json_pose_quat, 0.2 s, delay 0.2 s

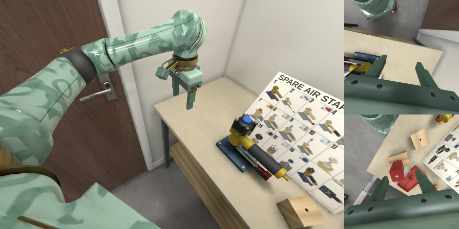R 324 -361 273, 0 0 -100, 93 38 0, 66. L 480 193 244, 0 0 -100, 50 87 0, 73. Base. Camera 130 39 571, 60 33 -73, 49 -87 0
{"right": {"position": [0.324, -0.361, 0.273], "rotation": [0.001, 0.559, 0.829, -0.001], "gripper": 0.066}, "left": {"position": [0.480, 0.193, 0.244], "rotation": [0.001, 0.256, 0.967, 0.000], "gripper": 0.073}, "base": [0.000, 0.000, 0.000]}

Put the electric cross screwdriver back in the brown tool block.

{"right": {"position": [0.333, -0.342, 0.284], "rotation": [-0.002, 0.559, 0.829, -0.001]}, "left": {"position": [0.481, 0.193, 0.244]}}
